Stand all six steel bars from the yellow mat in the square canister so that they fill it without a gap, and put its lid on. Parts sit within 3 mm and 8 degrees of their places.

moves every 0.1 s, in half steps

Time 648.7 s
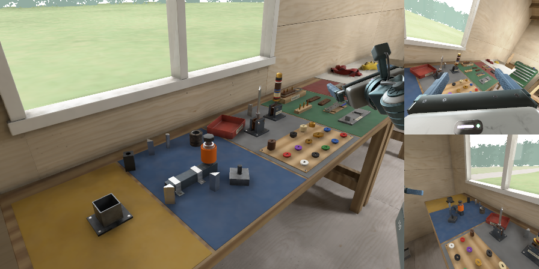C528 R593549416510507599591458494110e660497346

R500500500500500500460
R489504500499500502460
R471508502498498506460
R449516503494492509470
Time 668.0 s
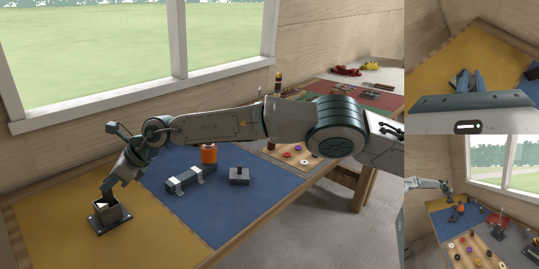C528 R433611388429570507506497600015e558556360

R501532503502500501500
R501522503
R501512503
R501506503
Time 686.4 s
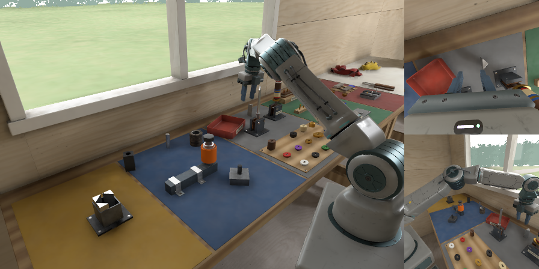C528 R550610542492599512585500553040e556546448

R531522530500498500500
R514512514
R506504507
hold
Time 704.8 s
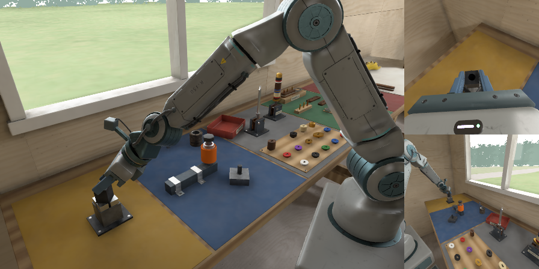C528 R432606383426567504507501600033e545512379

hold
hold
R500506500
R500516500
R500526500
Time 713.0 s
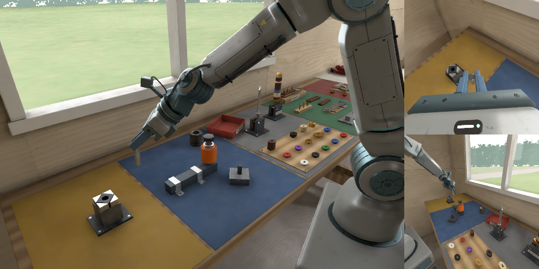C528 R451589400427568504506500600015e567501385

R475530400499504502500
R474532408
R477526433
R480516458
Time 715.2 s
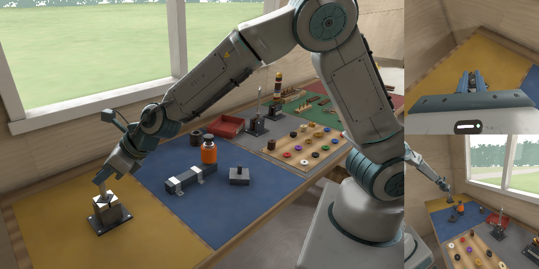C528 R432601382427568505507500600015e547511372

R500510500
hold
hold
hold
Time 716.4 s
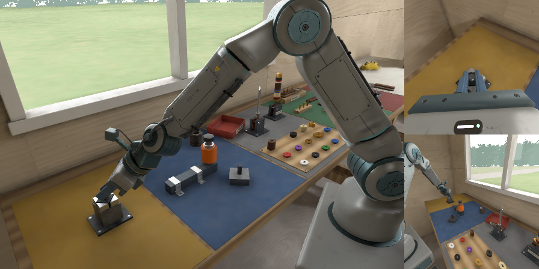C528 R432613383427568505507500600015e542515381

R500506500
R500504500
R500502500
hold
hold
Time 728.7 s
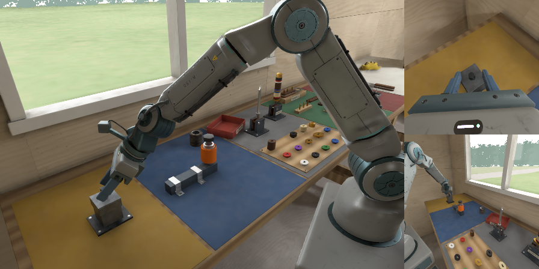C528 R434609382436575487481500598050e544514385

R544436509
R548426508
R548428508
R538444509
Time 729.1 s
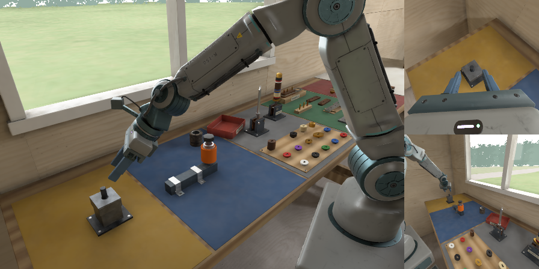C528 R443595384435575487481500598050e557506382

R526462506
R512482503
R504494501
hold
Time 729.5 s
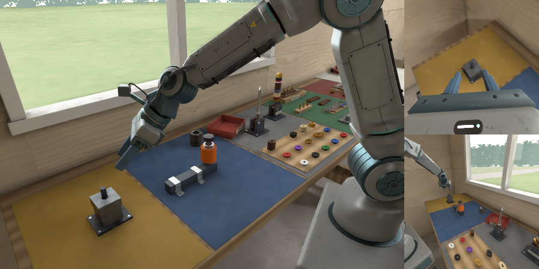C528 R447590385436576488481500598050e561503381

hold
hold
hold
hold
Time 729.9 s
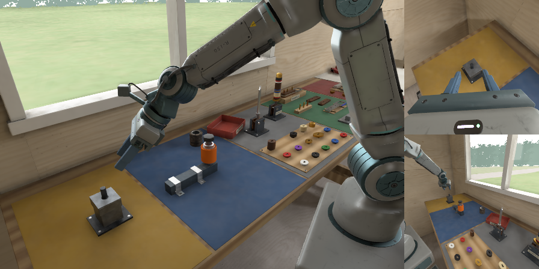C528 R447590385436576487481500598050e561503381

hold
hold
hold
hold
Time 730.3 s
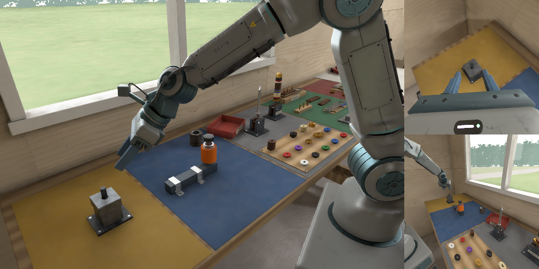C528 R447590385436576487481500598050e561503381

done
